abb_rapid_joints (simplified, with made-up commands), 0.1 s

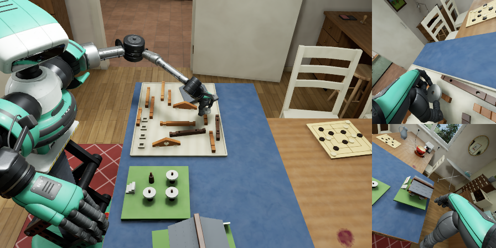R joints -2 86 54 105 90 -100 12, 378 -461 401, 0 0 -100, 100 0 0, 96, tips 15 -12 123, 21 106 124, 4 106 125, -13 107 122, -28 104 102. L joints 91 48 -99 82 52 -84 103, 595 354 74, 1 1 -100, -46 -89 -1, 25, tips 16 -19 107, 16 -74 108, 6 -45 63, -10 -42 56, -22 -41 51. Torso joints 287. Base. Camera 621 -741 915, -8 76 -64, 99 13 3
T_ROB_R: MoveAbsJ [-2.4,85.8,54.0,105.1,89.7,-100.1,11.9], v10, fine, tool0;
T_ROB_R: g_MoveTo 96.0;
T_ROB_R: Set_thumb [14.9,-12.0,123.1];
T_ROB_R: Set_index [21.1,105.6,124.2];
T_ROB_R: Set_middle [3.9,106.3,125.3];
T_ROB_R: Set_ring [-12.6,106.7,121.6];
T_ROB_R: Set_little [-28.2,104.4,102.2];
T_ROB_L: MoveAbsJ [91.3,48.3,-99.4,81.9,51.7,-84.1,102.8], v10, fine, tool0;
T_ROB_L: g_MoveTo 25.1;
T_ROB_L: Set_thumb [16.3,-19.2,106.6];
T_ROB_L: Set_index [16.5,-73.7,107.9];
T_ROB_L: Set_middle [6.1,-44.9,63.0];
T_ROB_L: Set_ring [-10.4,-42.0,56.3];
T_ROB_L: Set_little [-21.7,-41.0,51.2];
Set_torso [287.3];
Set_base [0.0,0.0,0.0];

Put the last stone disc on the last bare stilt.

T_ROB_R: MoveAbsJ [-2.4,85.8,54.0,105.2,89.6,-100.1,11.9], v10, fine, tool0;
T_ROB_L: MoveAbsJ [93.3,51.2,-100.5,96.0,50.1,-82.7,99.2], v600, fine, tool0;
T_ROB_L: g_MoveTo 9.7;
T_ROB_L: Set_thumb [16.4,-25.2,105.3];
T_ROB_L: Set_index [17.3,-67.6,105.5];
T_ROB_L: Set_middle [6.1,-45.0,63.1];
T_ROB_L: Set_ring [-10.0,-41.5,56.7];
T_ROB_L: Set_little [-21.3,-41.0,51.0];
Set_base [0.1,-0.2,0.0];
